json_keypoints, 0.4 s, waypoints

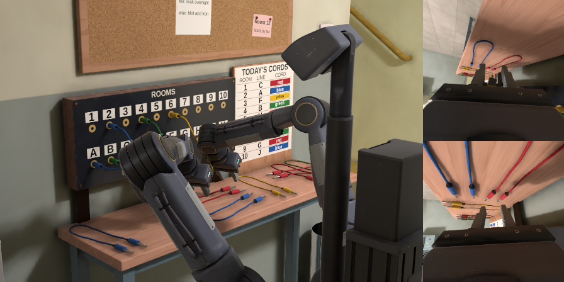R 564 -286 70, 29 -65 -71, 92 40 0, 34. L 471 -71 95, 32 -63 -71, 89 46 0, 36. Base. Camera -701 1008 630, 70 -67 -24, -69 -72 0
{"right": {"points": [529.4, -208.7, 155.4, 538.9, -297.2, 70.5, 588.2, -275.4, 70.5]}, "left": {"points": [432.3, 4.3, 180.6, 495.6, -58.2, 95.3, 445.9, -83.9, 95.6]}, "base": [0.0, 0.0, 0.000]}

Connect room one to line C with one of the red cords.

{"right": {"points": [550.7, -234.6, 100.1, 548.7, -323.7, 15.4, 600.4, -308.6, 15.3]}, "left": {"points": [432.1, 4.3, 180.7, 495.4, -58.2, 95.5, 445.6, -83.9, 95.7]}, "base": [0.2, 0.0, 0.000]}
